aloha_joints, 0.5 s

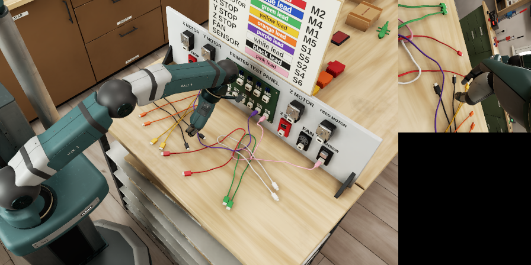R joints -80 59 50 109 142, 147 534 64, -39 -6 -92, 33 -94 -8, 14, tips 15 26 124, 15 67 125, 6 43 74. Torso joints 610. Base. Camera 715 27 1009, -45 42 -78, 69 72 -1
[-1.392, 1.036, 0.877, 1.901, 2.472, 0.14, 0.015, 0.026, 0.124, 0.015, 0.067, 0.125, 0.006, 0.043, 0.074, 0.610, 0.000, 0.000, 0.000]

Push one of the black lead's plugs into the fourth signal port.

[-1.399, 1.112, 0.776, 1.982, 2.594, 0.14, 0.015, 0.026, 0.124, 0.015, 0.067, 0.125, 0.006, 0.043, 0.074, 0.610, 0.000, 0.000, 0.000]
